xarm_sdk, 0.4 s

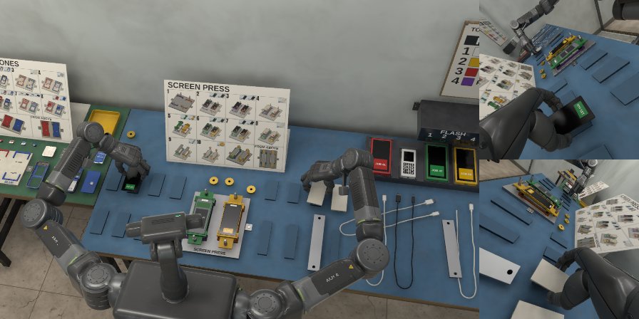R 557 -311 42, 1 2 -100, 12 99 2, 47, tips 15 15 125, 23 77 126, 6 77 125, -10 41 62, -21 40 57. L 515 308 57, 0 -2 -100, 0 100 -2, 52, tips 15 -11 125, 24 -78 125, 7 -78 125, -10 -40 63, -21 -39 57. Base. Camera -438 -334 1635, 55 15 -82, 19 -98 -6
right.set_servo_cartesian([557.1, -311.2, 41.6, 178.8, 0.4, 172.8])
right.set_gripper_position(418)
right.move_thumb(15.0, 14.8, 124.8)
right.move_index(23.5, 77.1, 125.5)
right.move_middle(6.2, 77.0, 125.0)
right.move_ring(-9.6, 40.9, 62.3)
right.move_little(-20.9, 39.7, 56.6)
left.set_servo_cartesian([515.4, 307.9, 57.0, -178.7, 0.0, -180.0])
left.set_gripper_position(460)
left.move_thumb(15.2, -11.4, 124.5)
left.move_index(23.7, -78.3, 125.3)
left.move_middle(6.7, -78.4, 125.2)
left.move_ring(-9.5, -40.1, 62.9)
left.move_little(-21.2, -39.2, 56.6)
base.move(0.0, 0.0, 0.0)

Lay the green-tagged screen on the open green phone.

right.set_servo_cartesian([556.9, -311.5, 41.7, 178.8, 0.4, 172.8])
right.set_gripper_position(290)
right.move_thumb(15.0, 18.4, 124.5)
right.move_index(23.4, 75.9, 125.4)
right.move_middle(6.2, 74.6, 124.5)
right.move_ring(-9.7, 41.0, 62.0)
right.move_little(-21.4, 39.8, 57.2)
left.set_servo_cartesian([480.2, 227.9, 87.4, -178.6, 0.8, -180.0])
left.set_gripper_position(331)
left.move_thumb(15.3, -15.8, 124.4)
left.move_index(23.6, -77.0, 125.0)
left.move_middle(6.7, -76.6, 124.8)
left.move_ring(-9.6, -40.2, 62.8)
left.move_little(-21.0, -39.2, 56.5)
